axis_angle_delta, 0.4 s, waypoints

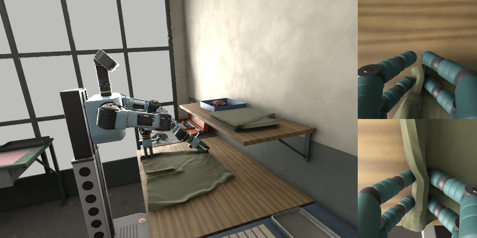R 248 125 16, 0 0 -100, 0 -100 0, 11, tips 18 -9 131, 19 19 131, -19 17 131, -19 -11 131. L 641 36 28, 76 -7 -65, -9 -100 1, 4, tips 19 12 131, 19 -9 131, -19 -12 132, -19 15 131. Base. Camera 172 -1118 589, 24 94 -25, 96 -26 -8

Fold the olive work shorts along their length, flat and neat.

right position: 0.0 -0.5 -0.1; gripper: 0.8; thumb: 0.0 0.6 0.1; index: 0.0 0.2 0.0; middle: 0.0 0.2 0.0; ring: 0.0 0.6 0.0
left position: 0.1 -0.4 -0.2; rotation: 0.69 -0.72 0.02 0.4; gripper: 0.0; thumb: 0.0 -0.9 -0.1; index: 0.0 0.9 -0.1; middle: 0.0 1.0 -0.1; ring: 0.0 -0.7 0.0
base: 0.0 0.0 0.0
